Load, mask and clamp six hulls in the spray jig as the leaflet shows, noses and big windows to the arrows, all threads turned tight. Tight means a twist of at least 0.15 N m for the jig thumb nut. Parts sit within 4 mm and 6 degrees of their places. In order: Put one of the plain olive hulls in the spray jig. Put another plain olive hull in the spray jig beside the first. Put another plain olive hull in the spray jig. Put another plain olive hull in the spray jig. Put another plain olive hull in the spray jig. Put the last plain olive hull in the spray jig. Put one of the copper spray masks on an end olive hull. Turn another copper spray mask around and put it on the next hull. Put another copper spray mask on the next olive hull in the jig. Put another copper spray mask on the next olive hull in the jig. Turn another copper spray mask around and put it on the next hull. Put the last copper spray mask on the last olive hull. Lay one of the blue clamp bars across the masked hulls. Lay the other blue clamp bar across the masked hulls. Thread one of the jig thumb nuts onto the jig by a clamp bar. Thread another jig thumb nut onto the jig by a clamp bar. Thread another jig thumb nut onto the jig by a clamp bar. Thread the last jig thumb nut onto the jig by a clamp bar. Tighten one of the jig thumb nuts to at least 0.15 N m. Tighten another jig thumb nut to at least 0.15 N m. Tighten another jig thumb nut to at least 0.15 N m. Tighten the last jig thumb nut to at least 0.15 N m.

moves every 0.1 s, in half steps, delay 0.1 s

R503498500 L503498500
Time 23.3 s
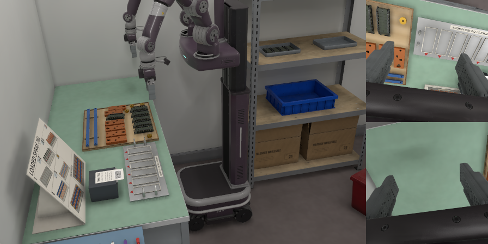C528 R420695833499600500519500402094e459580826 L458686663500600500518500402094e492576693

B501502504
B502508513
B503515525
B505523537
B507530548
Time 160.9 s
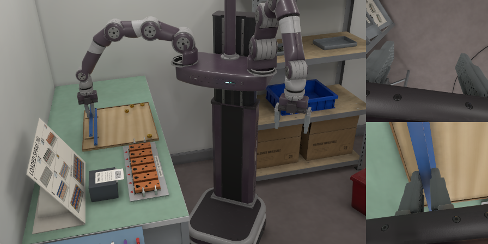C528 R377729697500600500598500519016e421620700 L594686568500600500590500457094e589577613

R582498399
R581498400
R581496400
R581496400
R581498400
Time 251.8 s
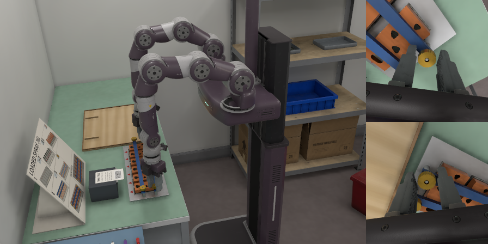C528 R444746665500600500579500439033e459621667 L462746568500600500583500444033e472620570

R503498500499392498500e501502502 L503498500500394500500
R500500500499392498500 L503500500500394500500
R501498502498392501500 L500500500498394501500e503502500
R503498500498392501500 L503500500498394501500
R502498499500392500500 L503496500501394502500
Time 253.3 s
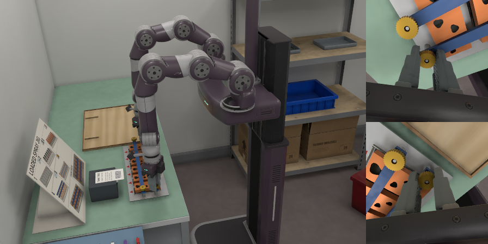C528 R444746665500600500560500580023e459621667 L462746569499600500555501584023e472620570

R502498499503608500500 L503498498499610498500e502502499
R502498499503608500500 L503498498500612500500e500500497
R502498499500606500500 L502498496500610500500e500500497
R502498499500608500500 L502498496499610498500
R502498499500608500500 L502498496498610501500
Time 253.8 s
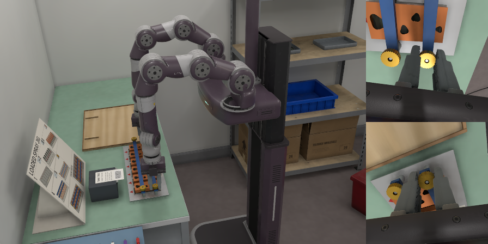C528 R444746665500600500599500490023e459621667 L462746569499600500600501496023e472620570

R502498499500608500500e503502500 L500498497498610501500
R502498499502608499500 L500498497498612501500
R502498499502608499500 L500498497498612501500
R502498499500606500500 L500498497500610500500
R502498499501606502500e504500499 L499498498500610500500
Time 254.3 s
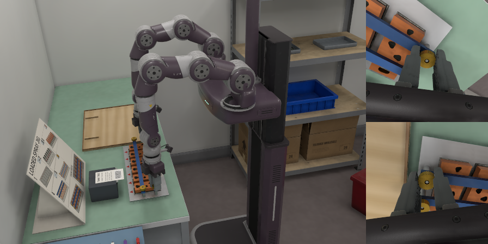C528 R444746665500600500532500405023e458621667 L463746569500600500538500407023e472620570

R502498499503608500500 L499498498498610501500
R502498499502608499500 L499498498498610501500
R502498499500608500500 L499498498498610501500
R502498499501608502500e502500499 L498498501498610501500e500500497
R502498499501608502500 L498498501498610501500
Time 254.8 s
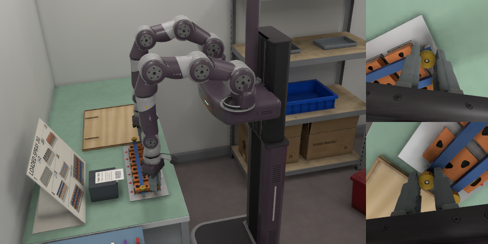C528 R444746665500600500444500417023e458621667 L463746568500600500448500414023e472620570

R502498499500608500500 L498498501498610501500
R502498499500608500500e504500499 L500498503500608500500
R502498499500608500500 L500498503500608500500
R502496499500606500500 L501498502501610502500
R502496499502606499500e500500497 L502498503501610502500
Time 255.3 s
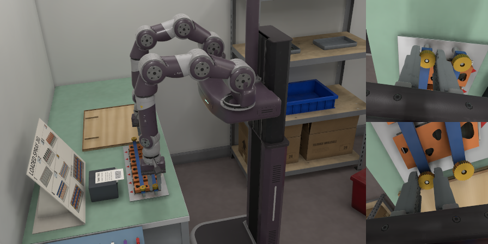C528 R444746665500600500400500507023e459621667 L462746568500600499400500500023e472620570

R502496499502608499500 L502498503501610502500
R502496499501608502500 L502498503500608500500
R502496499501600502500 L502498503502600499500
R502496499501562502500 L504496502502564499500
hold
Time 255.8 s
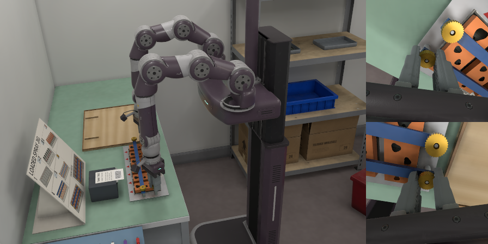C528 R444747665500600500452500588023e459621667 L462746568500600499448501585023e472620570

R502496499500502500500
L504496502501500502500
hold
hold
R502496499500454500510 L504498502500454500510
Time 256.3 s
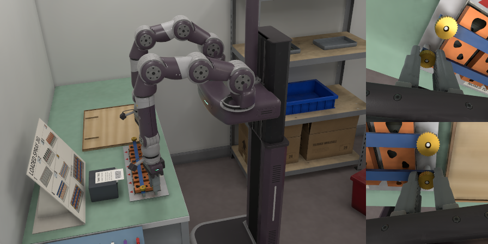C528 R444747665500600500461500592023e458621667 L462746568500600499456501590023e471620570

R502496499500408500500 L504498502498408501500
R502496499498390501500e503502500 L504498502500392503500
R503500500497390500500 L504498502501392502500
R503498500499392498500 L506498501500392500500
R500498500500392500500 L504498499500394500500
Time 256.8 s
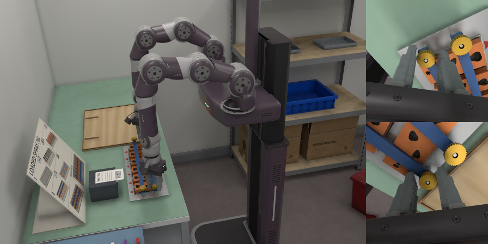C528 R444746664500600500408500540033e459621667 L462746568499600500406499535033e472620570

R501500502500392500500 L504500499500394500500
R503498500499392498500 L504500499500394500500
R503498500499392498500 L504500502500394500500
R500498500498392501500 L503498500500394500500
R501498502498394501500 L504498499500394500500
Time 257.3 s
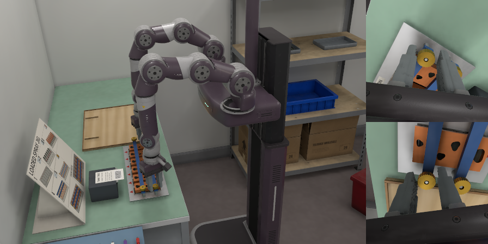C528 R444746664500600500419501441033e458621667 L462746568500600500422499437033e472620570

R503498500499394498500 L504500499500394500500
R503500500499392498500 L503500500498394501500
R502500499497392500500 L503498500498392501500
R503498500497392500500 L503498500500392500500
R501498502499392498500 L501498502500394500500
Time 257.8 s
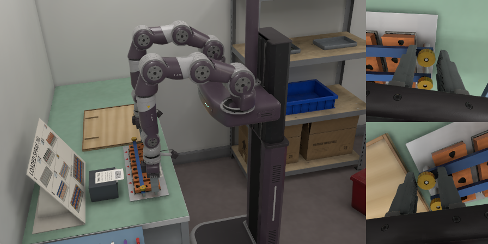C528 R444746664500600500509500400033e456621666 L462746568499600500514500401033e472620570

R501498502499394498500 L501498502500394500500
R500498500497394500500 L503498500500394500500
R500498500497392500500 L502498499500394500500
R502498499499392498500e502500499 L502500499500394500500e500502500
R502498499500394500500 L503500500500394500500
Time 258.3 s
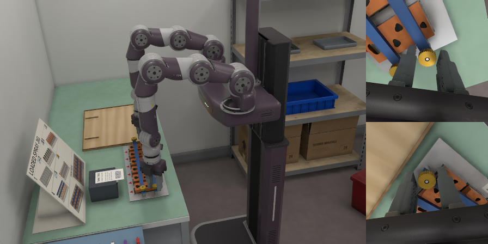C528 R444746665500600500590500457033e453620666 L462746568499600500592500462033e472620570

R503498500498394501500 L503498500500394500500
R503500500497394500500e500500500 L504498502500394500500e501500502
R503500500500394500500 L503498500498394501500
R501498502500394500500 L503500500498394501500
R501498502500394500500 L503500500501394502500
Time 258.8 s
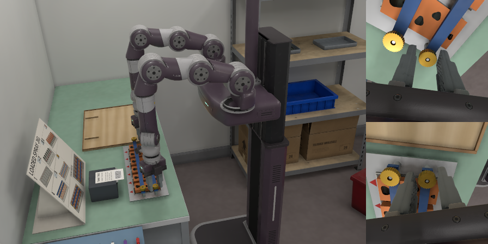C528 R444746665500600500583500556033e453620666 L462746568500600500580501560033e472620570

R503498500500394500500 L503498500501394502500
R504498499500400500483 L503498500500402503483
R504500499500440500500 L503498500498440501500
R502500499497488500500e547510508 L503498498498488501500e561512513
R502500499498544501500 L504498499500544500500e558512512
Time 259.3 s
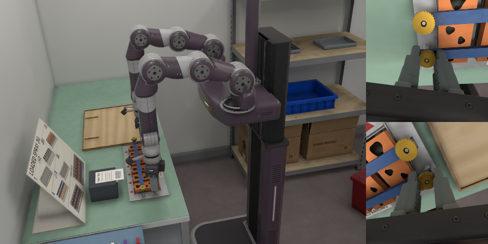C528 R443746665500600501510499600023e453620666 L462746569499600500505500600024e472620570

R502498499499590498500e497502500 L504498499500590497500e549510509
R502498499499608498490e496500498 L504498499500608493490e529506506
R502498499500610500500e499500498 L503498498499612491500e521506505
R502498499500610500500 L503496498500612493500
R502498499500610500500e508502497 L503496498500610493500e475498493
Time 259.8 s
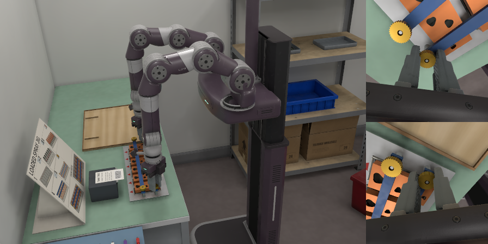C528 R443746665500600500574500567023e453620666 L462746569496600499571503571024e476621571

R502498499502610499500e508504497 L503498498499610498500e489498498
R502498499502610499500e510502497 L502498499499612498500e500502500
R502498499500610500500 L502498499499612498500
R502498499500610500500 L500498497500610500500
R500498497500608500500 L500498497500610500500
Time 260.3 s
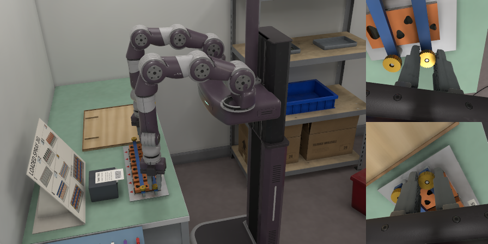C528 R444746665500600500595500470023e453620666 L462746569500600500597500475023e472620570

R500498497501608502500 L500498497498610501500
R500498497501610502500 L500498497498610501500
R502498499501610502500 L500498497498612501500
R502498499501608502500 L500498497498612501500
R502498499500608500500 L500498497498610501500
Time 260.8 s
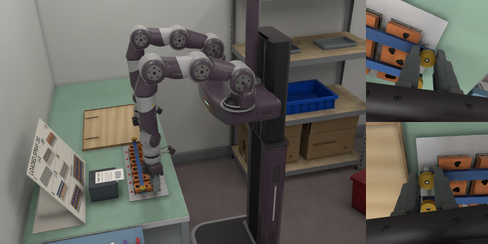C528 R444746665500600500522500403023e453620666 L462746569500600500528500404023e472620570

R502498499500608500500 L500498500500610500500
R502498499501606502500 L500498500500610500500
R502498499501606502500 L500498500500610500500
R502498499500606500500 L500498500500610500500
R502498499500606500500e503500500 L500498500500608500500
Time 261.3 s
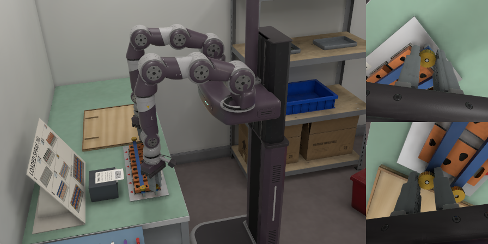C528 R444746665500600500427500431023e453620666 L462746568500600500431500427023e472620570

R502498499500608500500e501500502 L500498500500608500500
R502498499502608499500e503500500 L501498502500608500500
R502498499502606499500e503500500 L501498502500608500500
R502496499502606499500 L501496502500608500500
R502496499500606500500e502498499 L501496502501608502500
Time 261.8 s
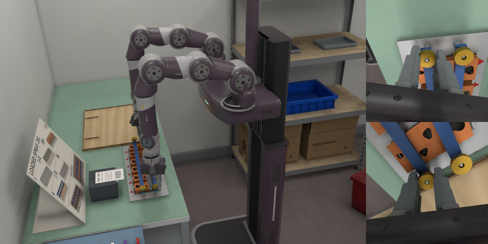C528 R444747664500600499404500527023e453620666 L462746568500600500402500522023e472620570

R502496499500606500500e504498499 L502496503501608502500
R502496499501598502500e503500500 L504496502501600502500
R502496499500560500500e504500499 L504496502501562502500
R502496499500520500500e544508506
Re544508506 L504496502500502500500
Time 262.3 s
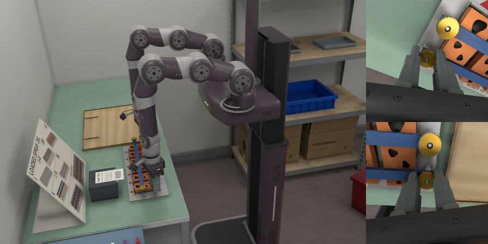C528 R443747664500600500461500592023e453620666 L462746568500600499456501590023e472620570

Re544508506
Re545508504
Re545508504
Re545508504
Re545508504
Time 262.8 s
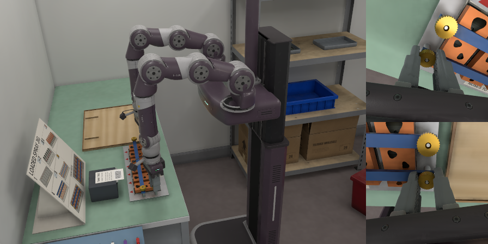C528 R443747664500600500461500592023e453620666 L462746568500600499457501590023e472620570

Re545508504
hold
hold
R502496499500462500510 L503496500500456500510
R502496499500424500500 L503496500498412501500
R504498499500410500500 L506498501500396500500
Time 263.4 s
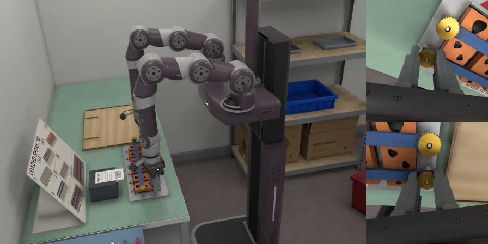C528 R443746664500600500452500588032e453620666 L462746568500600499445500584033e471620570

R506500501500410500500 L506500501500394500500
R504500502498410501500 L503500500498394501500
R506500501497412500500 L503500500498396501500
R504498499500414500500 L503498500498398501500
R506498501500414500500 L506498501500398500500
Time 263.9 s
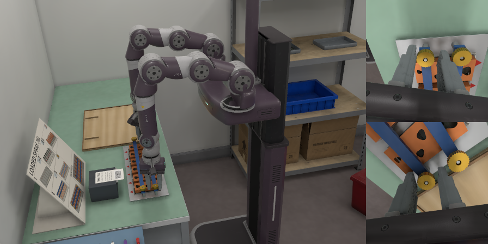C528 R443746664500600499402500521033e453620666 L462746568500600500400500498033e472620570

R504498502500414500500e497502500 L506498501500398500500e511502502
R503500500500414500500 L503498500498398501500
R504500499500414500500 L503498500500396500500
R504498499499414498500e498502497 L502498499500396500500e515504504
R503498500499414498500 L502500499498398501500e516504505
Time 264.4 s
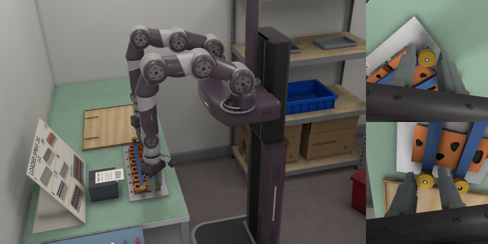C528 R443746664500600500419500441033e453620666 L462746568500600500448500415033e473620570

R504498502500414500500 L503498500499398498500e511502505
R504500502498414501500 L501498502499398498500
R506500501498414501500 L500498500498396501500
R504498499498414501500 L502498499498396501500
R504498499498414501500 L503498500500396500500
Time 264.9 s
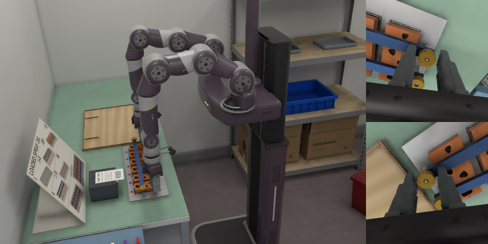C528 R443746664500600500499500400033e453620666 L462746568499600500552500414033e475620570

R503498500500414500500 L503498500499396498500
R503498500500420500482 L501498502499404498482
R500500500500452500500 L501500502497442500500
R500498500500490500500 L503498500498488501500
R503498500500532500500 L502498499497538500500
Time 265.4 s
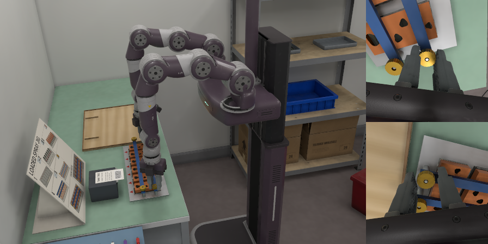C528 R443746664500600500558500419033e453620666 L462746568500600500596500473023e473620570

R503498500500566500500 L503498500499578498500
R503498500500578500500 L503498500499594498490
R504498499500580500500 L503498500499598498500
R503498498500580500500 L503498500500598500500
R503498498500580500500 L503498500500596500500
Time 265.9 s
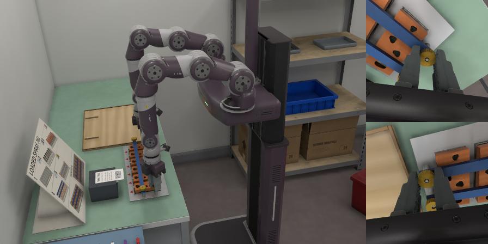C528 R443746665500600500507500400023e453620666 L462746568500600500559500419023e473620570

R503498498500580500500 L503498500500596500500
R503498498500582500500 L502498499500596500500
R503498498500582500500 L502498499500596500500
R503498498500580500500 L502498499500596500500
R502498496500580500500 L502498499500596500500
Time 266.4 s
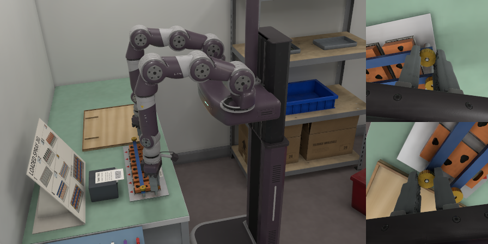C528 R443746665500600500436500423023e453620666 L462746568500600499471499404023e472620570

R502498496500580500500 L502498499500596500500e502500503
R502498496500580500500 L502498499500594500500e502500503
R502498496500582500500 L502498499500594500500
R502498496500582500500 L502498499500596500500
R500498497500580500500 L502498499500596500500
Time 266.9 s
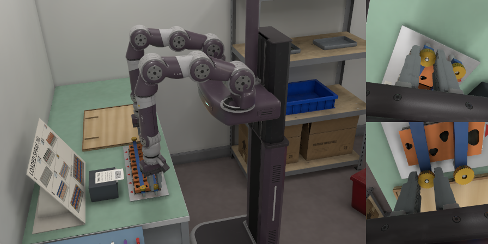C528 R444747665500600500400500496024e453620666 L462746568500600499404499474023e472620570

R500498497500580500500 L503498500500594500500
R502498499500580500500 L503498500500596500500
R503498500500580500490 L503498500500596500500
R503498500501576502500 L503498500500588500500
R503498500501546502500 L503498500500554500500
